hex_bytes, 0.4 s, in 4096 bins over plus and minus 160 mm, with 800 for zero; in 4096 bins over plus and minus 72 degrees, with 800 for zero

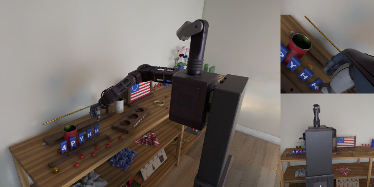R -248 528 920, -9 99 6, -81 -11 58, 24, tips 13 21 105, 18 57 105, 4 58 105, -10 58 102, -23 59 92. Base. Camera 701, 1 37 93, 100 -3 0

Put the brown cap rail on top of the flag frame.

804800801800800800B4580080080080080080080080080080080080080080080089FBF57AB
